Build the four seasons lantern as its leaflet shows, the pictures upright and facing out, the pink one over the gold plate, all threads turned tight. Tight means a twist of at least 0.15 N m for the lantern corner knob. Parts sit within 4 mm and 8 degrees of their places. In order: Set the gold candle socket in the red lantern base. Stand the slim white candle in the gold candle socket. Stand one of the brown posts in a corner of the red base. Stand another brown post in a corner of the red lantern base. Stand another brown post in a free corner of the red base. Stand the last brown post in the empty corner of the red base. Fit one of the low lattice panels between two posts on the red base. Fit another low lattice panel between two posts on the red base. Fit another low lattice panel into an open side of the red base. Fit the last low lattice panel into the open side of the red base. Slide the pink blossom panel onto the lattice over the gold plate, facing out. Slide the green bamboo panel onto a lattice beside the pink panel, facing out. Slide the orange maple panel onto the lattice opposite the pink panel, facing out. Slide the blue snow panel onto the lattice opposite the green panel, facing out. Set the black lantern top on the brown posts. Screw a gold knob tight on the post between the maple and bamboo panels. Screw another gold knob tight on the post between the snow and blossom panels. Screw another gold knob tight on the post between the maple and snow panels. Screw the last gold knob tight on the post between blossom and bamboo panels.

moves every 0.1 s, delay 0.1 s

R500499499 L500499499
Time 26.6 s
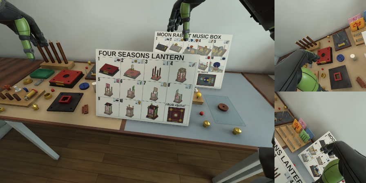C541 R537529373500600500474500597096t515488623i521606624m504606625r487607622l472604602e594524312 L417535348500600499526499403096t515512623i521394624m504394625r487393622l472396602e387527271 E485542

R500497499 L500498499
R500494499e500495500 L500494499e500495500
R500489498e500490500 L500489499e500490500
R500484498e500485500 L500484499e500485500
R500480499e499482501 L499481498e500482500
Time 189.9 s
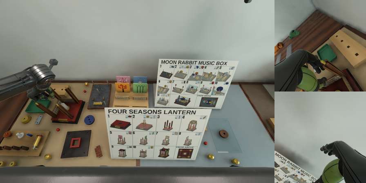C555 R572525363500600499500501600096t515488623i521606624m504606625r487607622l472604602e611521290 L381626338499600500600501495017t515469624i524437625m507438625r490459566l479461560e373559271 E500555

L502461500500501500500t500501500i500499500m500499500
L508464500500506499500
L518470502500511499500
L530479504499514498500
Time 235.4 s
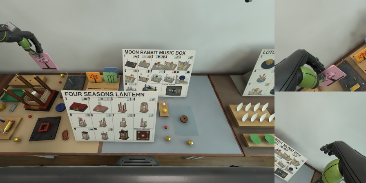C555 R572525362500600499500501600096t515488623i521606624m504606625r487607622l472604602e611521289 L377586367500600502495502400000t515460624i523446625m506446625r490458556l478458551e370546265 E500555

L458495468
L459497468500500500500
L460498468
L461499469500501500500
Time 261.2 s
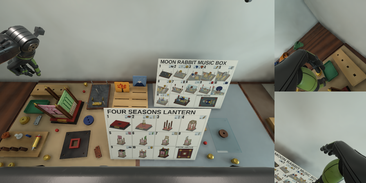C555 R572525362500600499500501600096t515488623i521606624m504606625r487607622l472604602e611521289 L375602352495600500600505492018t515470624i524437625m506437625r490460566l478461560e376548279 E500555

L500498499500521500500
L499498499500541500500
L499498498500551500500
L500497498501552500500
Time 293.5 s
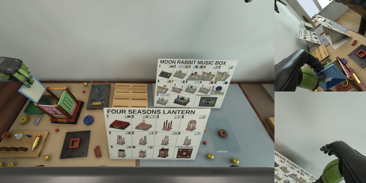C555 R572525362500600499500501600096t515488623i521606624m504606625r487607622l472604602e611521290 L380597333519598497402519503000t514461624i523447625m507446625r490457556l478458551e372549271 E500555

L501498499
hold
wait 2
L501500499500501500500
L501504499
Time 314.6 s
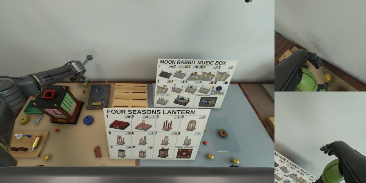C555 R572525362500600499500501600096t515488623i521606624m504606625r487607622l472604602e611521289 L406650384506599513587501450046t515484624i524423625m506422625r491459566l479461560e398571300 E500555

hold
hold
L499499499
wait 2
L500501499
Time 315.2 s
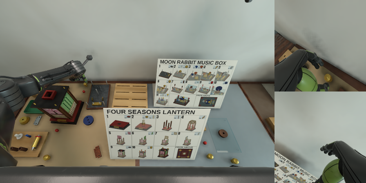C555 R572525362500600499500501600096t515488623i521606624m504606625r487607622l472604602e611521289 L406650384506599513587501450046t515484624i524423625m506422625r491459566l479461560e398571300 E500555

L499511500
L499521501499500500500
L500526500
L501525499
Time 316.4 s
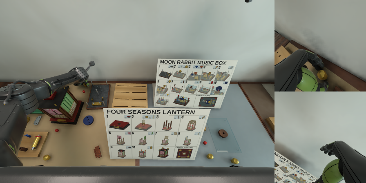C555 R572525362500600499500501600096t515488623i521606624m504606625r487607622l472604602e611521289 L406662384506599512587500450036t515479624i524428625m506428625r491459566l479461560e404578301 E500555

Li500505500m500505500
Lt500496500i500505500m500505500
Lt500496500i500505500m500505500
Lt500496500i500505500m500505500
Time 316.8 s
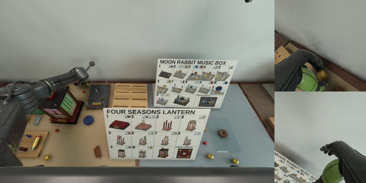C555 R572525362500600499500501600096t515488623i521606624m504606625r487607622l472604602e611521289 L406662384506599512587500450023t515474624i524436625m506435625r491459566l479461560e404578301 E500555

Lt500496500i500505500m500505500
Lt500501500i500505500m500501500
Lt500496499i499501499m500501499
Lt501490498i499502499m500502499r499500498l500500498
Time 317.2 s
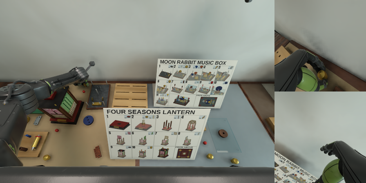C555 R572525362500600499500501600096t515488623i521606624m504606625r487607622l472604602e611521289 L406662385506599512587500450021t515474625i524439626m506438625r491459566l479461560e404578301 E500555

Lt501488497m500504498r499500497
L500498499t501492498i500503499m500503499r500500497l501500497
L500493499i499505498m500505498r500500497
L500488499r500500497l501499498
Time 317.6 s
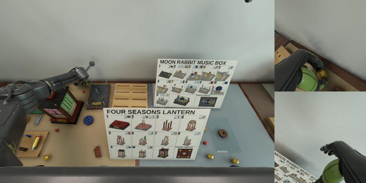C555 R572525362500600499500501600096t515488623i521606624m504606625r487607622l472604602e611521289 L406661384506599512587500450019t515471624i524438625m506438625r490460563l479461557e404578301 E500555

L500490499t500492498i499505499r500500497l500500498
hold
Lt500491498r500499497l500500498
Ll500499498
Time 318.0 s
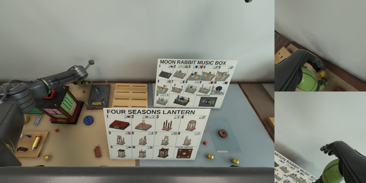C555 R572525362500600499500501600096t515488623i521606624m504606625r487607622l472604602e611521289 L406659384506599512587500450018t515472624i524439625m507438625r490459560l479460554e403576301 E500555

L500496499t501490498r500499497l500499498
L500484498l500499498
L500470497500501500500r500499498e487483498
L500458493500504500500i499505498l500499499e479476494
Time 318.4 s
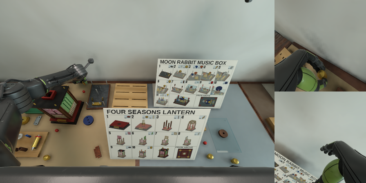C555 R572525362500600499500501600096t515488623i521606624m504606625r487607622l472604602e611521289 L406653384506599512587500450018t515472624i524439626m507438625r490458557l478459552e400573300 E500555

L499452489500506500500t501489497m499505498r499499499e474474489
L499450484500509500500r499499499
L499453479500512500500t501488497
L499456476499515500500m500506498r500499500
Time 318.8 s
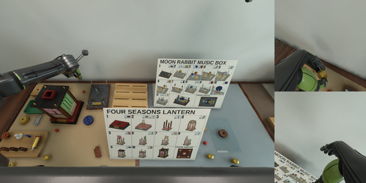C555 R572525362500600499500501600096t515488623i521606624m504606625r487607622l472604602e611521289 L406632378507599511579501439018t515471624i523439625m506438625r490457556l478458551e387562292 E500555

L499460474499517500500t501489497i499506498
L499466472500517500500
L500471471500517500500
L500474472499517500500
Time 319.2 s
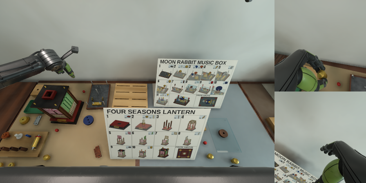C555 R572525362500600499500501600096t515488623i521606624m504606625r487607622l472604602e611521290 L406618366510599509562501421018t515471624i523439625m506438625r490457556l478458551e376555279 E500555

L499476472499517500500
L499479472500518500500
L500480472500518500500
L500483472500517500500
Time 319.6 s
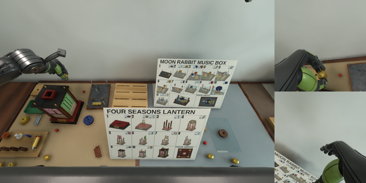C555 R572525362500600499500501600096t515488623i521606624m504606625r487607622l472604602e611521290 L405610356511599506542501409018t515471624i523439625m506438625r490457556l478458551e371552268 E500555

L499487473500516500500
L499498476500514500500
L500506482500511500500
L501507490499506500500
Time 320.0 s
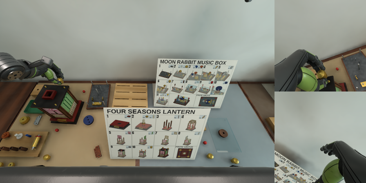C555 R572524363500600499500501600096t515488623i521606624m504606625r487607622l472604602e611521290 L405607346512599504521501402018t515471624i523439625m506438625r490457556l478458551e367549255 E500555

hold
hold
hold
hold
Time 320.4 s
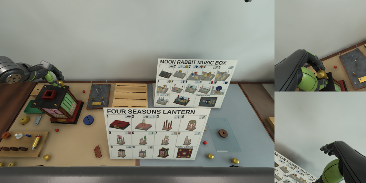C555 R572525363500600499500501600096t515488623i521606624m504606625r487607622l472604602e611521290 L405608344512599502518500402018t515471624i523439625m506438625r490457556l478458551e367549253 E500555

hold
hold
L501499499
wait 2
L501502499
L500505499
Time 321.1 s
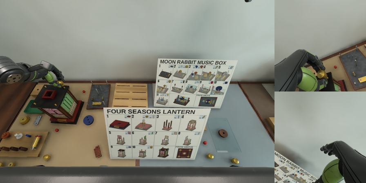C555 R572525363500600499500501600096t515488623i521606624m504606625r487607622l472604602e611521290 L405609344512599502518500402018t515471624i523439625m506438625r490457556l478458551e367549253 E500555

L500506499
L500505499
L501503499
hold
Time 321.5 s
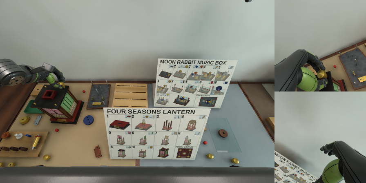C555 R572525363500600499500501600096t515488623i521606624m504606625r487607622l472604602e611521290 L405611344512599502518500402018t515471624i523439625m506438625r490457556l478458551e367550254 E500555

hold
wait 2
L500499499
L500502499
L500504499
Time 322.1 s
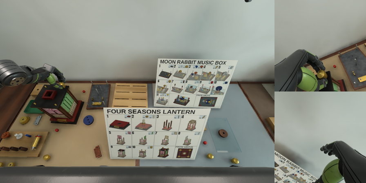C555 R572525363500600499500501600096t515488623i521606624m504606625r487607622l472604602e611521290 L405612344512599502518500402018t515471624i523439625m506438625r490457556l478458551e367550254 E500555

L501503499
hold
hold
hold
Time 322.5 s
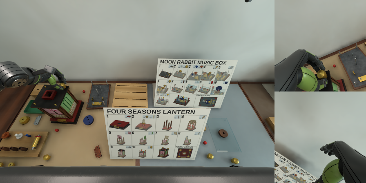C555 R572525363500600499500501600096t515488623i521606624m504606625r487607622l472604602e611521290 L405613344512599502518500402018t515471624i523439625m506438625r490457556l478458551e367550254 E500555

hold
L501498499500506502500
L501498499500511503500
L500498499500513504500
L501498499500514504500
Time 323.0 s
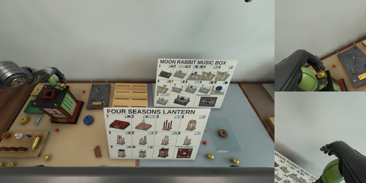C555 R572525363500600499500501600096t515488623i521606624m504606625r487607622l472604602e611521290 L405613344509600501508500400018t515472624i523439625m506438625r490457556l478458551e367550254 E500555

L501498499501514505500
L501498499501514505500t500488497i500505499
L501498499500513504500
L501498499499514504500
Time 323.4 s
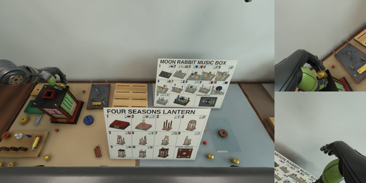C555 R572525363500600499500501600096t515488623i521606624m504606625r487607622l472604602e611521290 L405613344502600500487500401018t516471624i524439625m506438625r490457556l478458551e367550254 E500555

L501499499500522503500
L501499499500531501500e500498506
L501499499500535500500
L500499500500536501500
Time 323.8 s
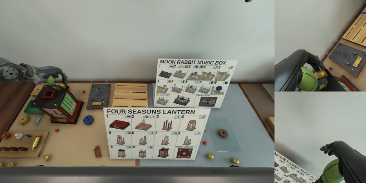C555 R572525363500600499500501600096t515488623i521606624m504606625r487607622l472604602e611521290 L405614344500600499453499412018t516471624i524439625m506438625r490457556l478458551e367550256 E500555

L501498499500538501500
L502498499500540500500
L501498499501546500500e510504532
L501498499501552500500
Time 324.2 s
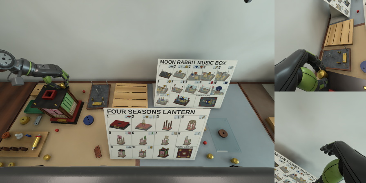C555 R572525363500600499500501600096t515488623i521606624m504606625r487607622l472604602e611521290 L406614344499600499413499451017t516471624i524439625m506438625r490457556l478458551e370552266 E500555

L501498499500555500500
L502499499500554501500e525505549
L502499499500555501500
L501498498500554501500
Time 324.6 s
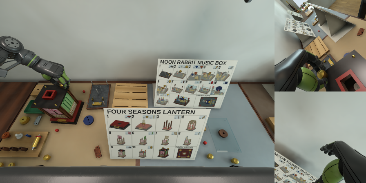C555 R572525362500600499500501600096t515488623i521606624m504606625r487607622l472604602e611521290 L406614344500600500402500518017t516471624i524439625m506438625r490457556l478458551e377553280 E500555

L501498498500554501500t498489497e529498537
L500499499500549501500t499492498i499504499m500504498
L500498499500529502500t500498500i500501500m500501500
Lt500501500i500499500m500499500
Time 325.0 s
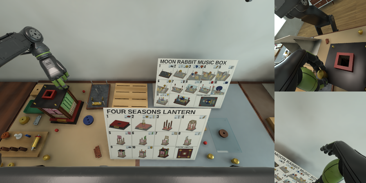C555 R572524362500600499500501600096t515488623i521606624m504606625r487607622l472604602e611521289 L406613344501600500447500585018t516471624i524438626m506438625r490457556l478458551e388552296 E500555

Lt500503500i500497500m500497500
Lt500505500i500493500m500493500
L500499499500499500500t499508500i500489500m500490500r500500503l500500503
L500500499500494500500t499505500i499492500m500493500r500502506l501502505
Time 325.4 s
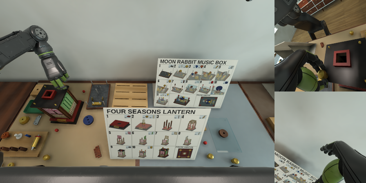C555 R572524362500600499500501600096t515488623i521606624m504606625r487607622l472604602e611521290 L405612344500600500449500586028t516476625i525433626m506432626r490457556l478458551e389552296 E500555

L500500499500476500500t499502500i499497500r500501504l501503504
L500499499500458500500r500502505l501502504
L499498498500450500500r500501504l500501504e476499471
L499499498501449500500r500502503l500500503
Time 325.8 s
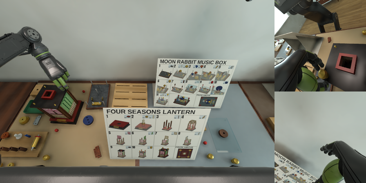C555 R572524362500600499500501600096t515488623i521606624m504606625r487607622l472604602e610521289 L405613344499600500424500565037t515479625i524428626m506427626r490459562l479461556e384553291 E500555

L500499498501448499500r500500502
L500499499501447499500
L500498499501448499500r500500501
L501499499501450499500e483490460
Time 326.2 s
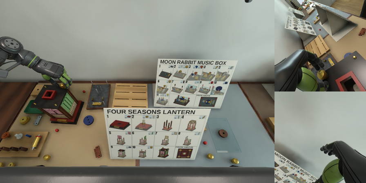C555 R572525362500600499500501600096t515488623i521606624m504606625r487607622l472604602e611521290 L405613344499600500401499485037t515479625i524428626m506427626r490460565l478461559e372553270 E500555

L501498499501454499500
L501498499501457500500
L501499499500460500500
L501499499500463499500
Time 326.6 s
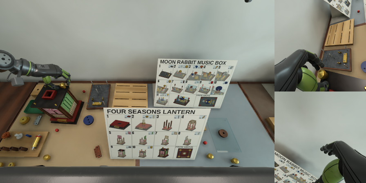C555 R572525363500600499500501600096t515488623i521606624m504606625r487607622l472604602e611521290 L405614344499600499431499427037t515479625i524428626m506427626r490460566l478461559e368549258 E500555

L501499499500465499500
L501499499500465500500
L501498499500464500500
L500498499501464500500
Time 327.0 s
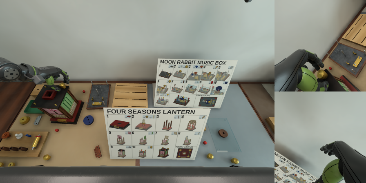C555 R572525363500600499500501600096t515488623i521606624m504606625r487607622l472604602e611521290 L406614344500600499477499403037t515479625i524428626m506427626r490460566l478461559e367549255 E500555

L500499500501461500500
L500499500500457500500
L501498500500452500500
L501498500501449500500e513502541
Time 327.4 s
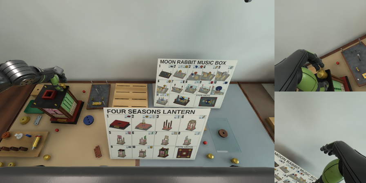C555 R572525363500600499500501600096t515488623i521606624m504606625r487607622l472604602e611521290 L405614344500600499528499404037t515479625i524428626m506427626r490460566l478461559e368550260 E500555

L500499500501448500500
L499498500500448500500
L500499498499449500500
L501499498499448500500
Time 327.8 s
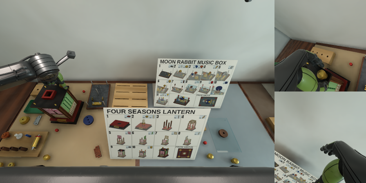C555 R572525363500600499500501600096t515488623i521606624m504606625r487607622l472604602e611521290 L405613345500600501586500448037t515479625i524428626m506427626r490460566l478461559e374552276 E500555

L501500498499448499500e526503537
L501500498499448499500e524492532
L501498499499448500500t500496499i500503499m500502499e525482531
L500498499499449500500t501492499i500505499m500504499r500500498l501500499e523477527
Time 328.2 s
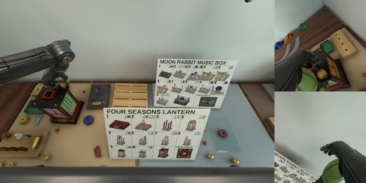C555 R572525362500600499500501600096t515488623i521606624m504606625r487607622l472604602e611521290 L405614344500600501595500531036t515479625i524428626m506427626r490460566l478461559e387551294 E500555

Re498501502 L500498499500460500500t500497500i500502500m500502500r500499500l501500500e517482517
L500497499501480500500t500495500i500502500m500503500r500500499l500500499
Lt500503500i500498500m500499500r500500501l500500501
Lt500503500
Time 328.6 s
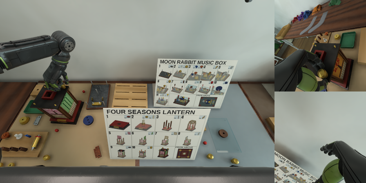C555 R572525362500600499500501600096t515488623i521606624m504606625r487607622l472604602e611521289 L405613344499600500571500570028t515474624i524431625m506430625r490460565l479461559e390546298 E500555

hold
hold
L500500500
hold
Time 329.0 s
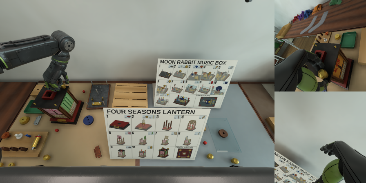C555 R572525362500600499500501600096t515488623i521606624m504606625r487607622l472604602e611521290 L405613344500600500571500570032t515476624i524430625m506429625r490460566l479461560e391546298 E500555

hold
hold
L498499498499500500500t500496500i500504500m500504500
L497499498499501500500e503495503
Lt500496500i500504500m500504500e502492501
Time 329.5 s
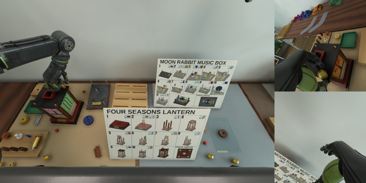C555 R572525362500600499500501600096t515488623i521606624m504606625r487607622l472604602e611521290 L405614344500600499572501570026t515474624i524432625m506432625r490460566l479461560e391546298 E500555

L499498499500501500500t500497500i500504500m500504500
Lt500497500i500504500m500504500e502495501
L500498499500501500500t500497500i500504500m500504500
Lt500501500i500504500m501500500e504493503
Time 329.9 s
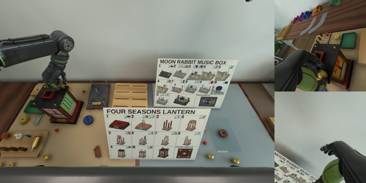C555 R572524362500600499500501600096t515488623i521606624m504606625r487607622l472604602e611521290 L404613344500600499572501569020t515472624i524437625m506436625r490460566l479461560e391542299 E500555

L500499499500504500500t500499500i499500500m500501500
L500499499500522500500t500494498i500501499m500502499r500500499l500500499
L500499499500541500500t501488497i499503499m500505498r500500497l501500497e489493489
L500499498500549500500t500492498i500503499m500503498
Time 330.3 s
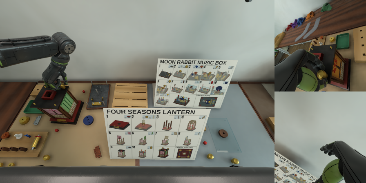C555 R572525362500600499500501600096t515488623i521606624m504606625r487607622l472604602e611521289 L404614344500600499590501543019t516471624i524437625m506437625r490460565l479461558e389540296 E500555

L500499498500551500500t500492498m500504498r500500497l501499497
L499499498501552501500t499491498i500504499r500500497
L499498499501551501500t499490498i499504499m500505499r500500497l500500498
L500498499500551500500r500500497l500500498
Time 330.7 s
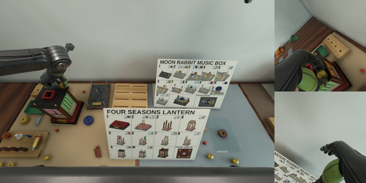C555 R572525362500600499500501600096t515488623i521606624m504606625r487607622l472604602e611521290 L404614344499600500595501470018t516470624i524437625m506436625r490460561l479460555e379539285 E500555

L500499499500551500500l500500498
L500499499500551500500i499505499m500506498r500499497l500499498
L500499499500551500500
L499499499500549500500
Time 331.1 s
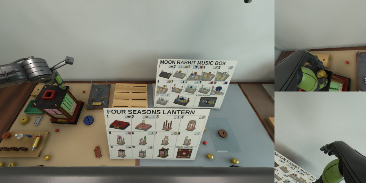C555 R572525362500600499500501600096t515488623i521606624m504606625r487607622l472604602e611521290 L405614344499600499556500417018t516470624i523437625m506437625r490459558l479460553e372542271 E500555

L499499499501546500500t499490497r500499499l500499498
L499499500501540499500
L499499500500536499500
L499499500500533500500r499499499
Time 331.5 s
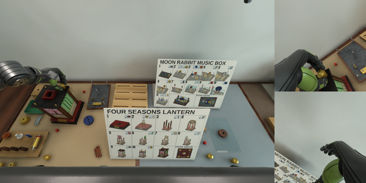C555 R572525363500600499500501600096t515488623i521606624m504606625r487607622l472604602e611521290 L405614344499600500488500401018t516470624i523438625m506437625r490458557l478458551e367545256 E500555

L499499500500531500500
L499499499500531500500
L499499499500532500500
L500499499500534500500e502504514
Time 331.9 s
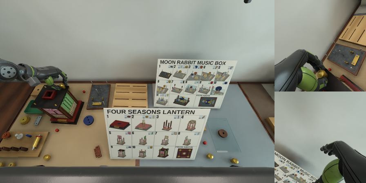C555 R572525363500600499500501600096t515488623i521606624m504606625r487607622l472604602e611521290 L405614344500600500445500416018t516470624i523438625m506437625r490458556l478458551e367545257 E500555

L501499499500538500500
Re499500501 L501499499501541500500e507509525
L501499500501545500500
L501499499500549500500
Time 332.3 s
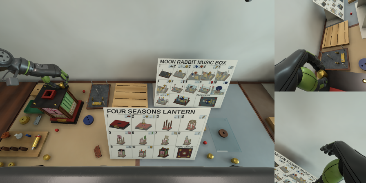C555 R572525363500600499500501600096t515488623i521606624m504606625r487607622l472604602e611521290 L405614344500600500408501461018t516470624i523438625m506437625r490458556l478458551e370548267 E500555

L502499499500552500500
L501499499500552501500e524502546
L501499499500552501500t498490497r500499500
L500499499500552501500e531498544
